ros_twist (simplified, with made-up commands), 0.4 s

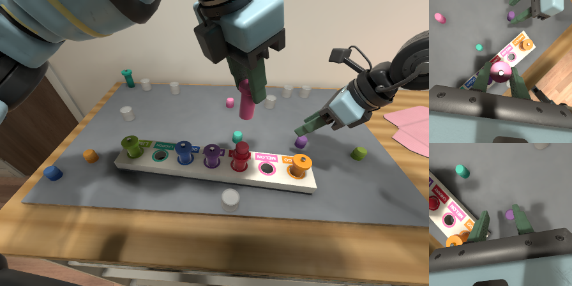R 579 -146 89, 25 43 -87, 84 -54 -3, 45. L 484 4 226, 24 -29 -93, -79 -62 -1, 35. Base. Head 10 46. Camera 219 14 369, 68 12 -72, 17 -98 0

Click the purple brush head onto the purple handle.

right_twist: {linear: {x: 0.020, y: -0.023, z: -0.049}, angular: {x: 0.00, y: 0.00, z: 0.00}}
right_gripper: {position: 0.045}
left_twist: {linear: {x: -0.058, y: -0.084, z: -0.162}, angular: {x: 0.01, y: 0.01, z: -0.31}}
left_gripper: {position: 0.000}
cmd_vel: {linear: {x: 0.000, y: 0.000}, angular: {z: 0.000}}
head: {pan: 0.00, tilt: 0.00}
